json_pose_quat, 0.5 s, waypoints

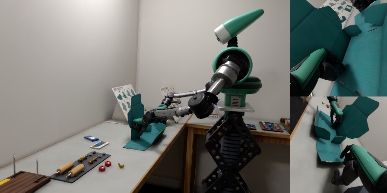R 453 -213 847, 8 16 -98, 51 84 18, 25, tips 16 19 106, 16 74 107, 7 44 74, -9 40 66, -21 39 60. L 518 103 831, 28 -11 -95, -59 76 -27, 0, tips 13 -39 123, 24 -53 125, 5 -52 123, -10 -44 55, -22 -42 50. Base. Camera 128 1681 1292, 22 -97 -14, -97 -23 5
{"right": {"position": [0.453, -0.213, 0.847], "rotation": [0.019, 0.268, 0.959, 0.091], "gripper": 0.025, "thumb": [0.016, 0.019, 0.106], "index": [0.016, 0.074, 0.107], "middle": [0.007, 0.044, 0.074], "ring": [-0.009, 0.040, 0.066], "little": [-0.021, 0.039, 0.060]}, "left": {"position": [0.518, 0.103, 0.831], "rotation": [0.116, -0.329, 0.931, -0.103], "gripper": 0.000, "thumb": [0.013, -0.039, 0.123], "index": [0.024, -0.053, 0.125], "middle": [0.005, -0.052, 0.123], "ring": [-0.010, -0.044, 0.055], "little": [-0.022, -0.042, 0.050]}, "base": [0.000, 0.000, 0.000]}

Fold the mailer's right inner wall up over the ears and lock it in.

{"right": {"position": [0.464, -0.201, 0.826], "rotation": [0.020, 0.256, 0.961, 0.106], "index": [0.016, 0.075, 0.108]}, "left": {"position": [0.513, 0.108, 0.809], "rotation": [0.148, -0.328, 0.924, -0.129], "thumb": [0.017, -0.055, 0.117], "index": [0.022, -0.044, 0.122], "middle": [0.005, -0.048, 0.121], "ring": [-0.010, -0.043, 0.056], "little": [-0.022, -0.042, 0.051]}}
